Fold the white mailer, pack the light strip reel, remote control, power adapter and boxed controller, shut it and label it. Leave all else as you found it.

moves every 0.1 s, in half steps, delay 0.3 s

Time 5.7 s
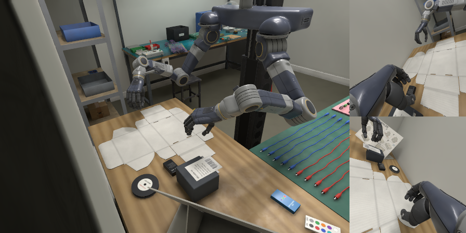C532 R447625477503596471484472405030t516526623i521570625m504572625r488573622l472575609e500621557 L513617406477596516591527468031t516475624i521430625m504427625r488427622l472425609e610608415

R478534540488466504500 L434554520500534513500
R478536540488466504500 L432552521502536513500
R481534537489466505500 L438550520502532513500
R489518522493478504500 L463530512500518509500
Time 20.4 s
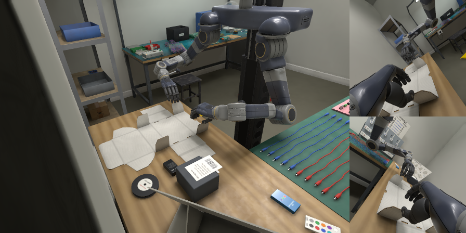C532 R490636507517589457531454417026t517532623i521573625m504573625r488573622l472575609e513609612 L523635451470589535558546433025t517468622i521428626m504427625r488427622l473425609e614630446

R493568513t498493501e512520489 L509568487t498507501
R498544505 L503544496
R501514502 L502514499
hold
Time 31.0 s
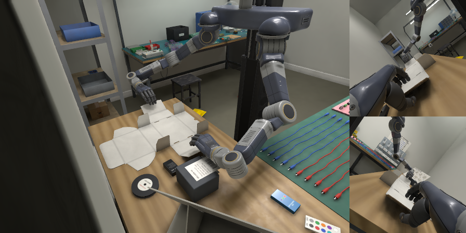C532 R456646522534581452546441433044t515518624i521576625m504576625r488577622l472579609e490602592 L520646413474581552537559428044t515483624i521424626m504423625r488423622l472421609e594610416

L504498503
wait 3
Rt500506500i500496500m500496500r500495500l500496500 L500498500t500495500i500506500m500505500r500505500l500504500
hold
Rt500506500i500496500m500496500r500495500l500496500 Lt500495500i500506500m500505500r500505500l500504500
Rt500505500i500496500m500496500r500495500l500496500 Lt500496500i500506500m500505500r500505500l500504500
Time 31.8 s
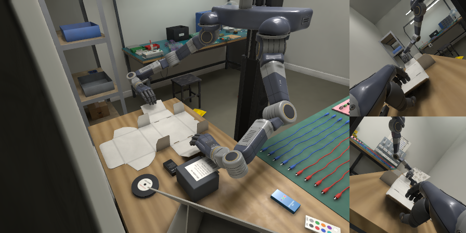C532 R456646522534581452546441433044t515518624i521576625m504576625r488577622l472579609e490602592 L520646414474581553537559428044t515483624i521424626m504423625r488423622l472421609e595610416

Rt500504500i500496500m500496500r500495500l500496500 Li500506500m500505500r500505500l500504500
Rt500504500i500496500m500496500r500495500l500495500 Lt500497500i500506500m500505500r500505500l500505500
Rt500504500i500496500m500496500r500495500l500495500 Lt500497500i500506500m500505500r500505500l500505500
Rt500504500i500496500m500496500r500495500l500495500 Lt500496500i500506500m500505500r500505500l500505500
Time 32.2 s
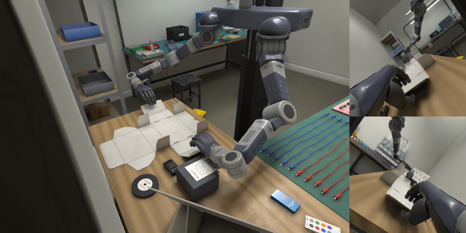C532 R456646522534581452546441433032t515525624i521571625m504571625r488570622l472574609e490602592 L520646413474581553537559428031t515477624i521431626m504430625r488429622l472426609e594610416

Rt500504500i500496500m500496500r500495500l500494500 Lt500496500i500506500m500505500r500505500l500506500
Rt500504500i500496500m500496500r500495500l500494500 Lt500496500i500507499m500505500r500505500l500506500
Rt500504500i500496500m500496500r500495500l500494500 Lt500496500i500507499m500505500r500505500l500506500
Rt500505500i500496500m500496500r500494500l500494500 Lt500496500i500506500m500505500r500505500l500506500
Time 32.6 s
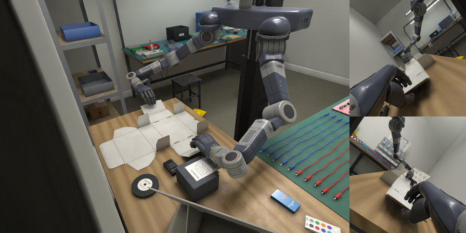C532 R456646522534581452546441433022t515530625i521566625m504566625r488564622l472568610e490602592 L520646413474581553537559428021t515473624i521439626m504436625r488436622l472433610e594610416

Rt500505500i500496500m500496500r500494500l501494500 Lt500496500i500504500m500505500r500505500l500506500
Rt500505500i500496500m500496500r500494500l501494500 Lt500496500m500505500r500505500l501506500
Rt500505499i500496500m500495500l500495500 Lt500495500m500505500r500505500l501505500
Rt500506499i500495500m500495500 Lt500495499i500503499m500501499r500507500l500506500
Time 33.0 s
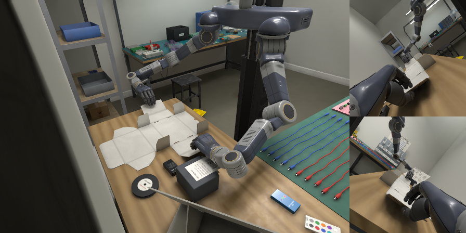C532 R456646522534581452546441433012t515534625i521561625m504561625r488557622l472560610e490602592 L520646413474581553537559428009t515469624i521447625m504443625r488442622l472440610e594610416

Rt500501500i500495500m500495500 Lt501486495i499509497m500502498
Ri500495500m500498500 Lt502477490i498514494m500504497
Rt500507498i500498499r500498499l500498500 Lt503475488i498516492m500505497r501505498
Rt502519493i499494497m500497498r500497499 Lt503475489i499518492m500506498r501506497l501501499
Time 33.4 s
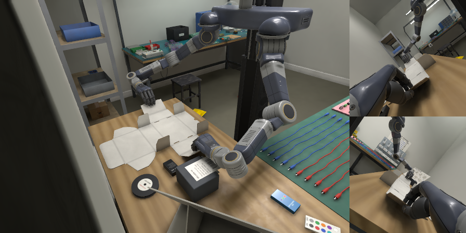C532 R456646522534581452546441433003t515538625i521556625m504555625r487553622l472553610e490602592 L520646413474581553537559428002t515465625i521449625m504448625r487449622l472448610e594610416

Rt503528488i499489495m500494497r501496498
Rt503529486i499486494m501493496r501495498 Lm501504498
Rt503528487m501492496 Li497516492m501503498
hold
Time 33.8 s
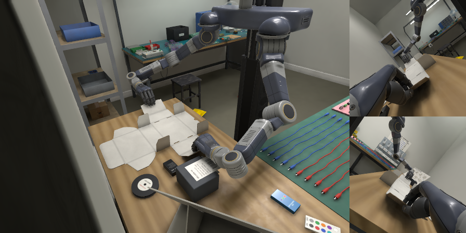C532 R456646521534581452546441433000t515539625i521554625m504554626r487552622l472552610e490602592 L520646414474581553536559428000t516463623i522450625m504450623r487452622l472451609e594610416

R505494493507500505500 L497496508492500497500
R511486481520500512500 L490486521479500490500
R516480474527500518500 L484480531470498486500
R519480470531500520500 L482482534467498483500
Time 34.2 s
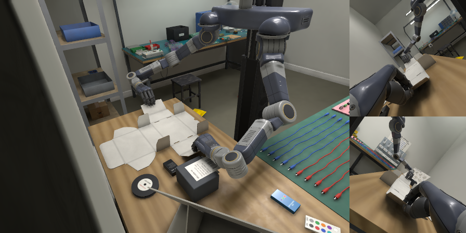C532 R456646521534581451546441434000t515541624i521554625m504554625r487552622l472551610e490603592 L520646414474581553536559428000t515464624i519450625m504450624r487452622l473451609e594610416

R518484469531500522500e487466514 L480486535466500482500
R518488466531500522500e480462506 L478490536466500482500
R518492464531502520500e478462496 L476494537467500483500e490480485
R518498461529500521500e474464484 L473500536467500483500
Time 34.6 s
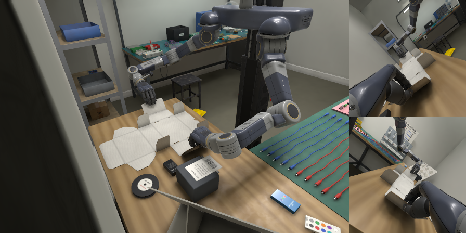C532 R458642517523592468552460425000t515541624i521554625m504553625r487552622l472551610e489599597 L517642418482592536541540418000t515463624i519451625m504450623r487452622l473451609e598610416

R518502461530500523500i499486494r501494497l501498499e470460477 L473506536467498483500
R519508463531502522500e468458469 L475510535465498484500
R518512466531502522500 L477516534465500484500
R518518466531500522500 L479520533467500483500
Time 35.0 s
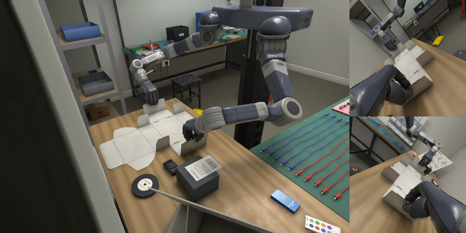C532 R461640511507599491557488419000t516541624i521554625m504553625r487552622l472552610e484590596 L513639424495599511545512411000t515463623i519451625m504450623r487452622l473451609e596605413

R518522466529500521500 L480524531467498483500
R518526469529502521500t502526488l503496498 L481528528465498484500
R516512469523502519500 L484512526470500486500t502477490r502507497l501503499
R517482471514502513500e485466454 L483482524482500491500
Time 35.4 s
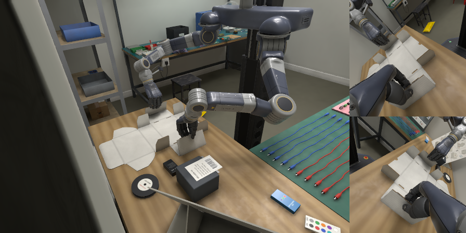C532 R465642505490598515557518420000t516541624i522554625m504553625r487552622l471553610e477580587 L509641431508598485544483412000t515462623i519450625m504450624r487451622l472449609e587600410

R519460468506502508500e489462465 L482460531490498498500
R527454464503500505500 L482452540493498499500
R532456457502500504500 L479456547496500500500
R534462451502500504500 L472464550497500499500e450470512
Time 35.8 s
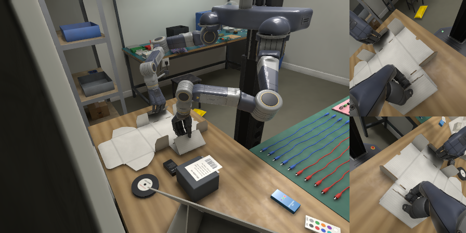C532 R467643499478592534553540425000t516541624i522554625m504553625r487552622l472554610e473573575 L505642435519591464541460418000t515463623i519450625m504450624r487452622l472448610e576595411

R528476459499500503500m500495497l504494498 L476476541498500501500
R516490478 L489490523501500502500
hold
hold
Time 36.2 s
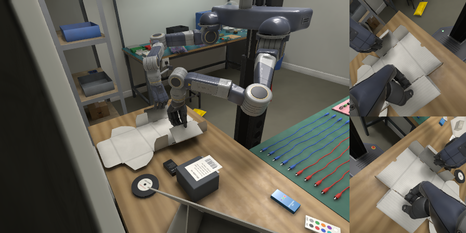C532 R472633492474588539551547428000t516539625i522554625m504552625r487552622l471556610e471567565 L501633443522589459540454421000t515464623i518449625m504450624r487451623l472449610e566589412

Lt503475490i501518492l502503499
hold
hold
Rt500515495i499493498m500497499r501496498l501497499 Lt501487496i500510496m500502499r501504498l501501499
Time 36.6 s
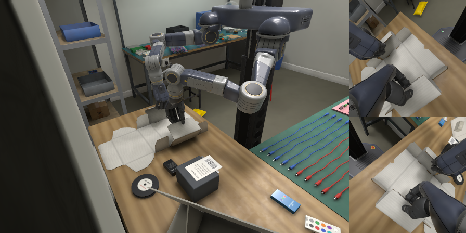C532 R473632489473588539551547428000t516539625i522554625m504553625r487553623l472556610e471566563 L499631446522588458540453421000t514464623i518449625m504450624r487451623l472449610e564587413

Rt500501500i500499500m500500501r500501500l500499500 Lt499500500i499500500m499500500r499500500l499500500
Rt500499500i500501500m500502500r500502500l500502500 Lt500501500i499499500m500498500r500498500l500498500
Rt500498499i500502499m500503499r500503500l500503500 Lt500502500i499498500m500497500r500497500
Rt500498499i500504499m500504499r500503500l500505500 Lt500502499i499497499m500496499r501496500l500495500
Rt500494499i500508500m500508500r500508499l501510500 Lt501506499i500488499m500490500r500490499l499489500
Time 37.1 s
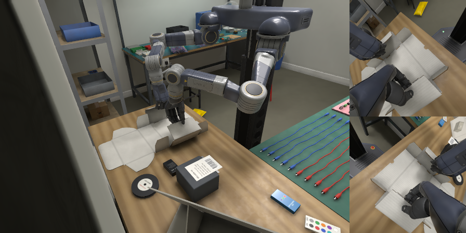C532 R473632489473588538551547428003t516537625i522555626m504553626r487554623l472555610e471566563 L499632446522588459540453421003t514466624i519448626m504449625r487449624l472449609e564587413

Rt500490499i499510500m500511500r501508499l501509499 Lt501509500i501486500m500488501r501488499l500484500
Rt499491499r501509499 Lt501509500i502490500m500490501r501492499l500488500
Rt499494499i499504500r500506500l500504499 Lt501506501r500493499l501493500
Li502499500
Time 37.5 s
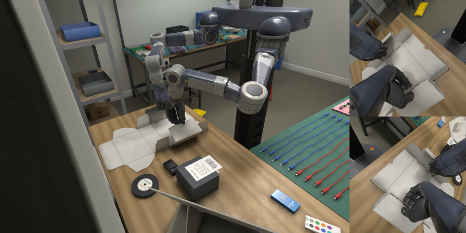C532 R474632489474589537551546427015t516530625i522561625m504560625r487560622l473564610e471566563 L499632446521589459540454421017t515472623i518440625m504441624r487442623l472440609e564588413

R496492509495500496500 L507492492506500504500l500499500
R486476525483500489500t499502500 L516476474519500511500t500498500
R482466539473500482500 L524466463530500514500t500497500
R477462543472500481500t500504501e513518583 L527462461531500516500t499494500
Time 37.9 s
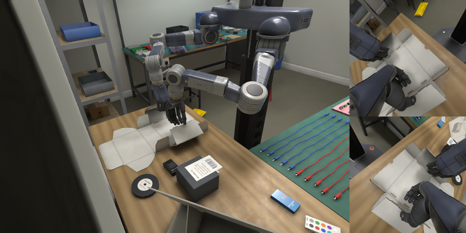C532 R474632489474589537551545427030t515522624i521566625m504567625r487567622l473569609e471566563 L499632446521589460540455420033t515481624i521433625m504433625r487433622l473431609e564588413

R477462543472500481500 L526460460531500516500t499494500
R474460542472500481500 L526460458531500516500
R489464539471500483500 L530466471527500518500t500498500
R512474537470500490500 L538474494522500520500
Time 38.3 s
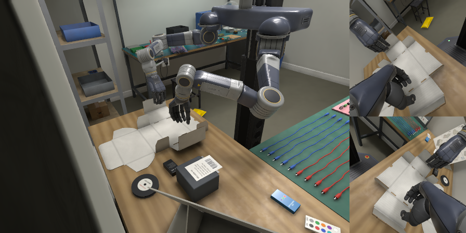C532 R469625496487597519556523420027t515525624i521566625m504567625r487567622l473569609e473570579 L504625439510597480544477413028t515476624i521433625m504433625r487433622l473430609e576592409

R545490531471500501500e542538569 L547488526513500525500e566546516
R578506521472500512500e552542570 L555506559502500530500e577562532
R599516514473500518500e561550567 L560518582497500533500e581576553
R603518513472500521500e571554565 L560520586495500534500
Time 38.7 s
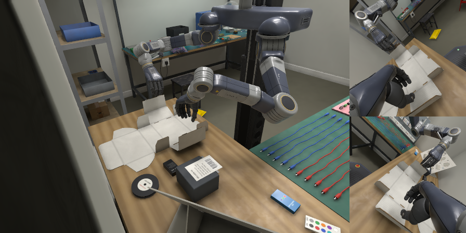C532 R469618504496600496557499418026t515526625i521566625m504567625r487567622l473569609e479577594 L510618435495600498546501411025t515474624i521433625m504433625r487433622l473430609e589598409

R585532508477500516500e570554549 L548530572496500527500
R555552506485500510500e560550530 L530552545497500517500
R528550502493500504500 L514552522500500509500
R511526499498500501500 L505524509
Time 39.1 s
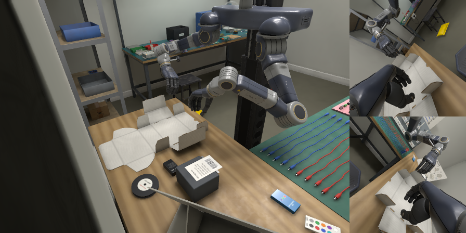C532 R489622506482595476558490419026t515526625i521566625m504567625r487567622l473569609e493588610 L522622452470595496544510411025t515473624i521433625m504433625r487433622l473430609e607614420

hold
L503500501
hold
hold
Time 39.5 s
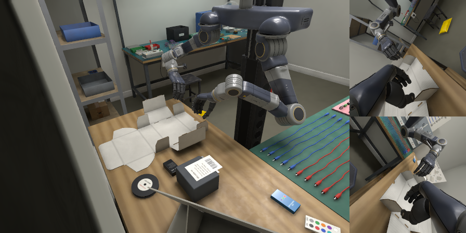C532 R495630506479593471558488419026t515526625i521566625m504567625r487567622l473569609e502596615 L524630457464593495544513411025t515473624i521433625m504433625r487433622l473430609e616624435

R509516495499500503500t500501500r500499500l500499500 L507518492498502501500t500499500r500501500l500501500
R514534488497500504500t501506499i500498500m500499500 L511536486497502504500t501494499i500502500m500501500
R512536492t500501500i500501500m501500500 L508536489499502503500t500499500i500499500m500499500
R505532497i500499500m500499500 L504532495t500494499i500503500m500501500
R500530500 L503532501t500502500i500501500
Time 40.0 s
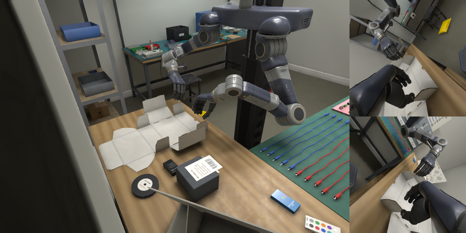C532 R495632506479593471558488419025t515527625i521566625m504567625r487567622l473569609e503597614 L525631456464593495543512411025t515473624i521433625m504433625r487433622l473431609e617624436

R501528502 L503528501i500501500
R501516502 L502516499i500499500
hold
hold
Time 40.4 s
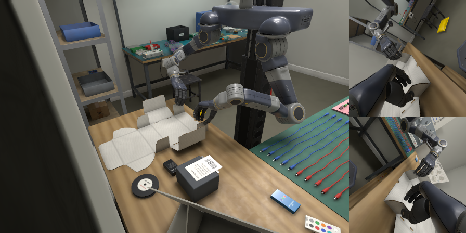C532 R496639504478593470558488419023t515528624i521566625m504566625r487567622l473568609e505601614 L526639455463593495542512410019t515469624i521435625m504434625r487433622l473431609e620627442

hold
Rt500505500i500496500m500495500r500494500l500495500 Lt500496500i500505500m500504500r500505500l500505500
hold
Rt500505500i500495500m500495500r500494500l500495500 Li500505500m500504500r500505500l500505500
Rt500505500i500495500m500495500r500494500l500495500 Lt500497500i500505500m500504500r500505500l500506500
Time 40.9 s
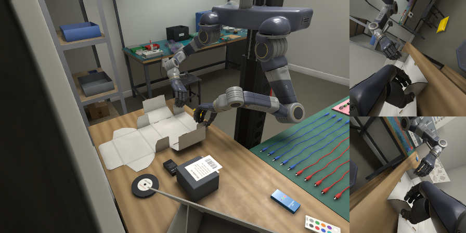C532 R496641504478593470558488419023t515528624i521565625m504566625r487566622l473568609e506601614 L526641454463593495542512410022t515472624i521435625m504435625r487434622l473431609e621628444

Rt500505500i500495500m500495500r500494500l500495500 Li500505500m500504500r500505500l500506500
Rt500505500i500495500m500495500r500494499l500495500 Lt500497500i500505500m500504500r500506500l500506500
Rt500505500i500495500m500495500r500494499l500495500 Lt500497500i500505500m500504500r500506500l500506500
Rt500505500i500495500m500495500r500496500l500495500 Lt500497500i500505500m500504500r500506500l500505500
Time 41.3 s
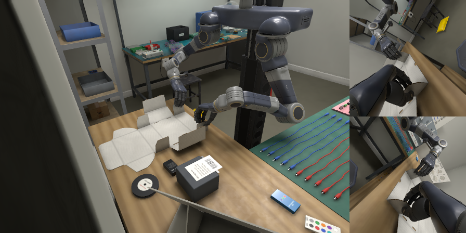C532 R496641504478593470558488419009t515535625i521559625m504559625r487558622l473561609e506601614 L526641454463593495542512410011t515467624i521441625m504440625r487441622l473439610e621628444

Rt500503500i500497500m500499500r500496500l500494500 Lt499497500i500505499m500505500
Rt502518493i499492496m500497498r501498499 Lt499496500m500505500
Rt504534482i498484491m501493495r501495498 L501500502t500493498i499505498m500501499r500503500l500504500
Rt506543472i498478487m501489493r501494497 Lt503476490i498513495m501504497
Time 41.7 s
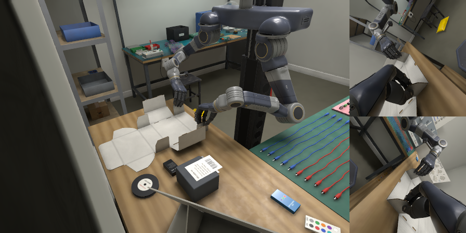C532 R496641504478593470558488420000t515538625i521554626m504553626r487552622l472554609e506601614 L526641454463593495542512410003t516464624i521447626m504445625r487448622l472446610e621628444

Rt506540474i500477488 Lt506463479i498521489m501508494r501506497
Ri502476488m501488494r501493497 Lt507461476i498524487m501509495r502509496
Lt507461476i499525487m500510495
Rt505539475 Li498525487
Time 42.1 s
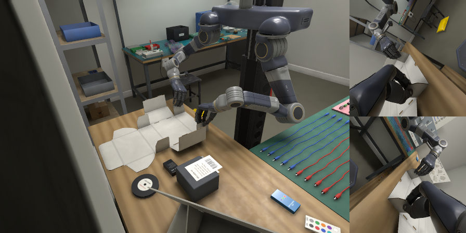C532 R496641504478593470558488420000t515542624i519554625m504553624r487552622l472551609e506601614 L525641454463593495542512410000t515461624i520449625m504448624r487449623l472450610e620628444

R496496497504500494500i499477488 L498498496503500492500t506462477r502509495
R487492493513498482500 L489494492510502479500
R480490488520496474500 L480490488514504470500
R479488486521496471500 L477488485515504468500t506461476r501507497
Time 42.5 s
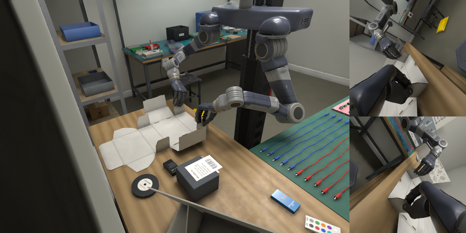C532 R496641504478593470558488420000t516542624i520553625m506553625r487551622l472551609e506601614 L526641454464593495542512410000t515461623i521449625m503449624r487450623l473451610e620628443

R479488486520498469500 L478490487515502468500
R480490488521498471500e448474446 L478492489516502469500
R480494488521496471500e451474444 L478494489516502469500
R479496486521496471500e458482440 L478498487515502468500
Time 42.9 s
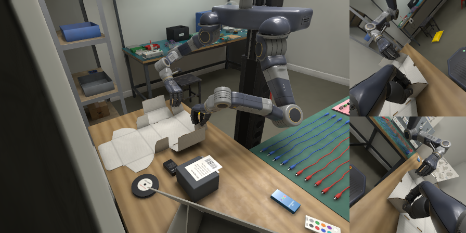C532 R492639502498599484559488420000t516542624i521553625m506552624r487550621l472551609e495598605 L522639452486599506542512410000t515461623i521449626m503450624r487451621l473451610e609621428

R477496485521498471500e463484436 L478500487515504468500
R477498485523498470500e466484434 L478502487515504468500
R479502486521496471500e472488431 L478504487516504465500
R480504488521496471500 L479506486514504466500i497526486m502507496
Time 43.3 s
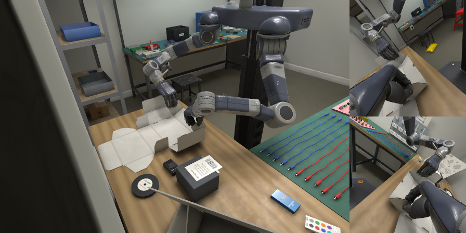C532 R488638500520598500558488420000t517542624i521553625m506552624r487549621l472551609e485593593 L518638450510598518542512410000t516461623i521449626m503450623r487452621l473451610e595613419

R478504487521496471500 L479508486515504468500
R479506486521496471500 L480510488515502468500
R486506489518496477500 L487508491510502475500
L495506496505502488500
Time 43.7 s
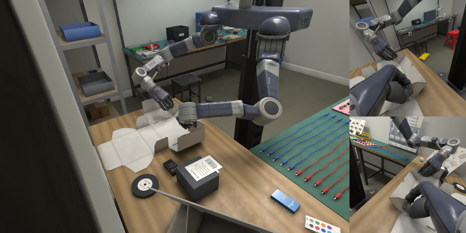C532 R484638497542589516558488419000t517542624i521554625m506552624r487549621l472551609e478590578 L513638447535589528542512410000t516461623i521449626m504450623r487452621l473451610e580605416

L502504499501500497500
hold
R501498502t503539475r501495498 L504502500
hold
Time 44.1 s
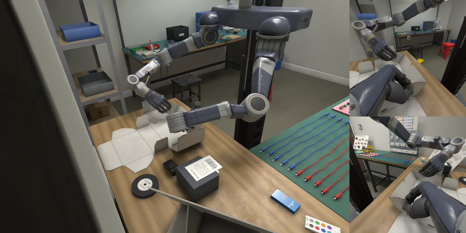C532 R481639495552581525558488420000t517541624i521554625m506552624r487549621l472551609e477590566 L510639446548581534542513410000t516461623i522449626m504450623r488453621l473451610e569601418

hold
R495504494499502503500t501534481i499481491m498492496 L495506496497500504500t503467482i497522489m500505498r501504498
R487510488496502506500t499527486i499484493m498494497r501496498 L487512491496500506500t501473487i498518491m500502499r501503499
R484512486492502511500t499523489i500487494m499495498 L483516489493500513500t500478490i498516493m500501500
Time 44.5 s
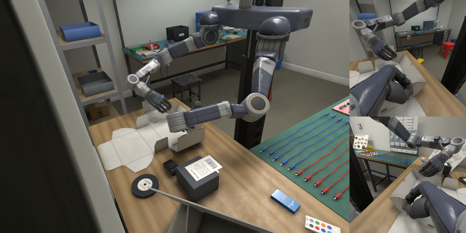C532 R481639495552582525558488420000t517541624i521554625m506552624r487548621l472551609e477590566 L510639446547581534542512410000t516461623i522449626m504450623r488453621l473451610e569601418

R484516486489504517500t498520491i500488495m500497499e499496507 L482518487491498518500t500481492i498515494r500503499
R486518489487504522500t498518493i500489496m500498499r501496498 L485518488489496522500t499484493i500514494
R489516497483504524500t497516494i499491497m500496498r501500500 L489518492487496527500t499486495
R493516499481504525500t498514495i499490497m500496498 L493518495484496531500t498488496i502514495e537516490
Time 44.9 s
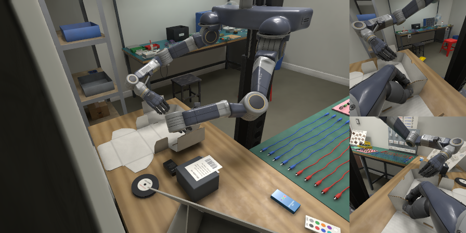C532 R478641493548586521558487419000t516541624i521554625m504552625r487549621l472551609e477590564 L507641444542585531542512410000t517460623i519447626m504448625r488451622l473451610e568600418

R495516498482504527500t498512496i499489496r500502501 L496518497484496531500t498489496i500513495m501502499
R496516497482504527500t498511496 L498518496486496530500t497489496i499512495
R496516497483504524500t499511496e512510537 L500518496487498527500
R497510499488502515500i500490496e507504523 L501512497491498518500t498489496i498511496
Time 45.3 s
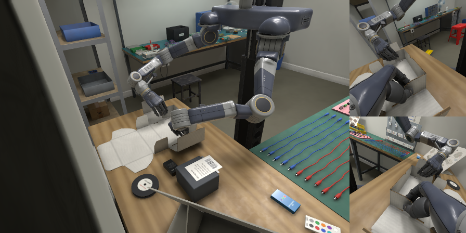C532 R475644491532594508557488419000t515542624i521555626m504555626r489547620l472551609e477590571 L503644442523594523542512410000t516461623i522447626m504448625r488455621l473451610e573602416

Rt499511496m500496498
Ri499491497 Li498512495
hold
Rt499508497i499493498m501497499 Lt499492497i498509496m500501499
